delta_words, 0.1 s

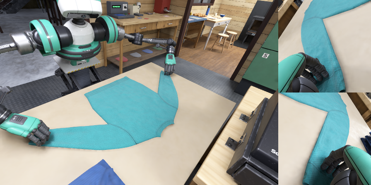R -358 515 336, 1 100 0, 100 -1 10, 37, tips 15 22 124, 21 74 125, 4 74 125, -12 72 122, -28 75 109. L 254 516 961, 0 100 -2, 6 2 100, 37, tips 15 -22 124, 21 -73 125, 4 -74 125, -12 -72 122, -28 -74 109. Base. Camera 1331, 6 61 79, 100 -9 0

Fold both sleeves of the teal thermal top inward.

R down 2 tipaway 0 close 24t501518496i500489498m500494499r500497500l500496500 L down 3 tipaway 0 close 24t501481495i500510498m500504499r500504500l500502500 B500500500
